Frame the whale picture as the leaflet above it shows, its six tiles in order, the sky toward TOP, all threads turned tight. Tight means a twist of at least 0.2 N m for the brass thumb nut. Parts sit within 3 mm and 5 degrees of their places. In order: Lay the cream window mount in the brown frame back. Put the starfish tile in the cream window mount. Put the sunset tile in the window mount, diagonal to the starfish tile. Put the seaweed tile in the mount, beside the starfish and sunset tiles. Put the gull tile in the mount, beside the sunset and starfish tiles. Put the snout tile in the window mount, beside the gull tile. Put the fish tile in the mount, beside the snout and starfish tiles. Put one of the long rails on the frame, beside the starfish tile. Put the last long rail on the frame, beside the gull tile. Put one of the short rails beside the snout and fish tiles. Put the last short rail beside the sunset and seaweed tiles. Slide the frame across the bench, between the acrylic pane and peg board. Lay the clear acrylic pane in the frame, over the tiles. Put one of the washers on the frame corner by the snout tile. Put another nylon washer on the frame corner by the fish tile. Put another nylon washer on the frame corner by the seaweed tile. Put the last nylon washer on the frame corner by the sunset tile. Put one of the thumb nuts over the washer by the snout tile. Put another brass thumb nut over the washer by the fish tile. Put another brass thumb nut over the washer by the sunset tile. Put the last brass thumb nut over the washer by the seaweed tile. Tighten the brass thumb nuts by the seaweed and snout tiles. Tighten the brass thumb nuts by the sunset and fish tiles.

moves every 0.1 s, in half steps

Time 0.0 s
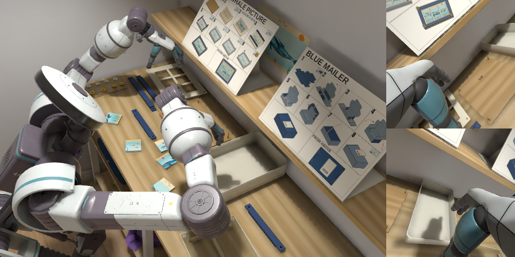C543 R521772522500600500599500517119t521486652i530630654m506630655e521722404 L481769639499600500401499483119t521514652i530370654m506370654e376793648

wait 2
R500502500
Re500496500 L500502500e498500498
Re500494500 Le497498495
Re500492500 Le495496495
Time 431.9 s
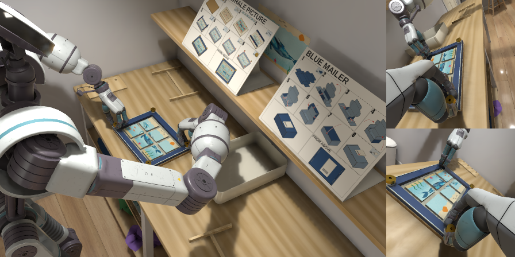C543 R511824568500600499426501568016t522540653i534576654m509577654e515753445 L426825596499600500411499546016t522459653i533424654m509423654e312706617

R500498500502530500500t502527490i498487496m499488495e507500469 L502498500500532500500t501479493i499511497m499510496
R498498500502548500500 L502498500500552500500t502477492i498512496m500511496
R498500500500554498500t503525491m500490496e503514450 L502498500500560500500t502474490i498514495m500513495
R498500500500560498500t504523492i498489496 L502498500500566500500t503471489i497514495m500514494
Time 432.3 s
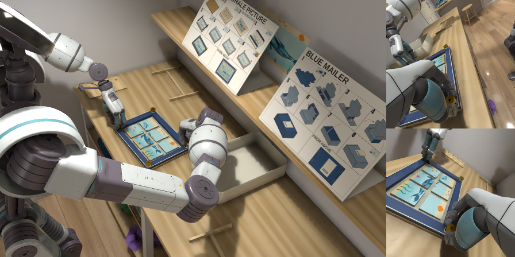C543 R511824568500600499445501584013t520542653i534575654m508576653e516754437 L426825596499600501426499567015t522459653i534424654m508423654e315710618

R498500500502568500500t505521493m500491497 L502498500500574502500
R498500500502572500500t505520494i498491497m500492497 L502498500500578502500
R498500500500572500500t504519494i498492497 L502498500500580502500t503472490e565544511
R498500500500572498500t504518494m500493497e469548482 L502498498500580502500t503473490i498512496m499513495
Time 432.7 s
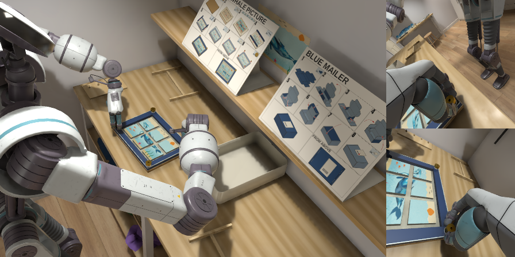C543 R510824568500600499498501600014t520542653i534575654m509576654e514759429 L426825596500600500477500597014t521459653i533425654m509423654e326719620

R498500500500576498500t504516495i498493498 L502498498500584502500t503475491m499512495
R496500499500584498500m500494498 L502498498502592502500t503476491i498511496e580538510
R498500502500592498500 L502498498502600502500t502478492i499510497m500511496
R498500502500596498500t504515495 L502498498502604502500m500510496
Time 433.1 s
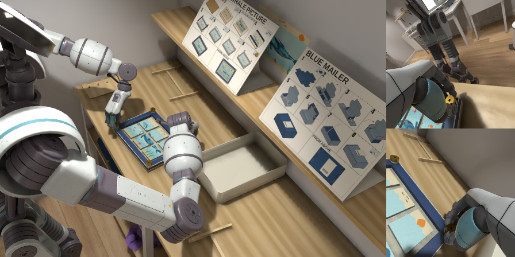C543 R510824569499600500555501583014t521542653i534576655m509576654e504772430 L426825596501600500542500591014t521459653i533425654m509423654e341727621

R498500502498598498500e434552566 L502498498502606502500
R498500502496598497500 L500500498502606502500t502479493
R500500502496598497500i498492497 L500500498504606503500t502480493i498509497e559508502
R500500502496598497500 L500498498504606503500
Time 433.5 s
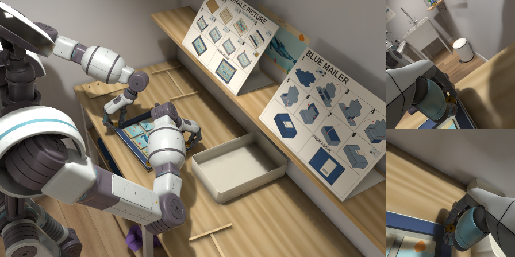C543 R510824569499600501596501527014t521541653i534575654m509576654e490782445 L427825596500600499593500536014t521459653i534425654m509423654e354731621

R500500500496584497500t503517495i498492497e440512589 L500498498504590503500
R498500500496548497500t503519494i498492497m500494497 L498498498502550502500m499509496
Rt503520494i498491497m500493497 L498498500502516500500
Lm500510496
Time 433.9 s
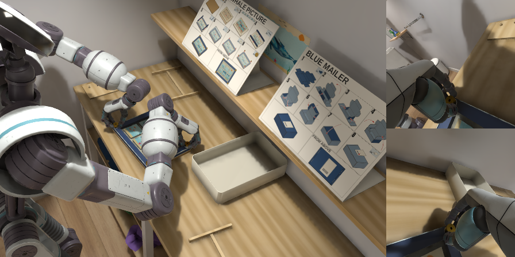C543 R510824569500600500599500488014t521541653i534575654m509576654e481784456 L427825596499600499600501495014t521459653i534425654m508423654e357731622

Ri498490497 Lt503478493m500510496
R500498498498500500500t502512496i499494498m500495498 Lt501487496i499506498m500506498
Rt500502500i500499500m500499500 Lt500498500i500501500m499501500
Rt500499500i500501500m500501500 Lt500501500i500499500m499500500
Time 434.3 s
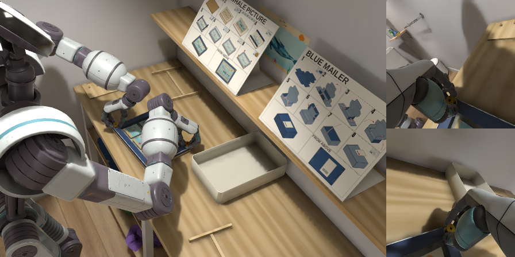C543 R510823569500600500599500488016t521540653i534576654m509576654e481784457 L427825596499600500600501495016t521461653i534425654m508423654e357731622

Lm500499500
R498500498t500500499i500501500m500501500 Li500499500
Rt500500499i500501500m500501500 Lt500500499i500498500m500498500
Rt500497500i499504500m500505500 Lt500503500i500495500m500495500
Rt500492500i499507500m500507500 Lt501506500i500493500m500493500
Ri499508499 Lt501507500m501495500
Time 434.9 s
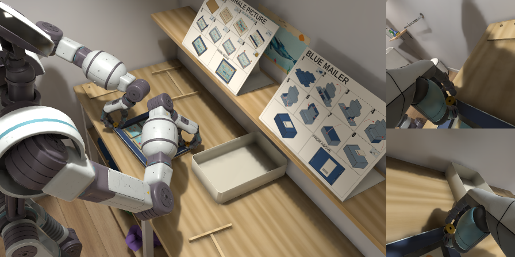C543 R510823569500600499599500488025t521536653i534581655m509581654e482784457 L427825596499600500600501495025t521464653i534420654m508418654e357731622

Rt500496500i500503500m500503500 Lt500504500m501499500
Lt500501500i499499500
Lm500501500
R502500500500484500500i500499500 L500500500500484500500e502492502
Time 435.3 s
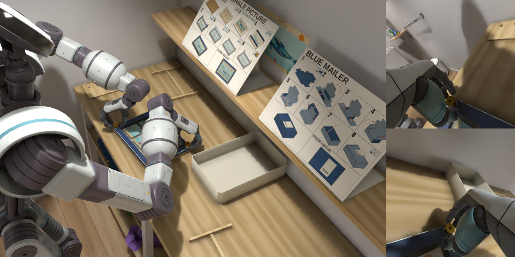C543 R510824569500600499599500489032t521532653i534584655m509584654e482784457 L427825596499600500600501496031t521468653i533417654m509417654e357731622

R504498503500440500500 L500498500500440500500
R504498501500402500500e575476405 L502496500500404500500e475492502
R503498496500388502500 L500498500500388500500
R501498496501386504500e582452403 L500498500498386500500
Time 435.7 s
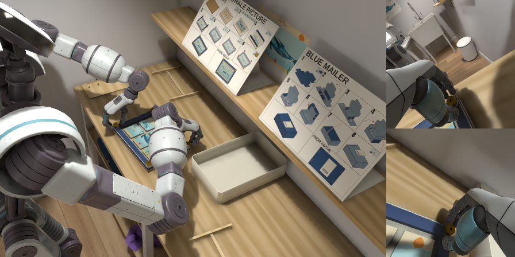C543 R510824569501600498584500555032t521532653i534584655m509584654e494779442 L427824596499600501580500560031t521468653i533417654m509417654e353729622

R500498498501388504500 L498500502498388500500
R502498498503392505500 L497500504498394498500
R502498498503404505500e564434460 L497500504498404498500
R504498499503416505500 L498498502498414498500
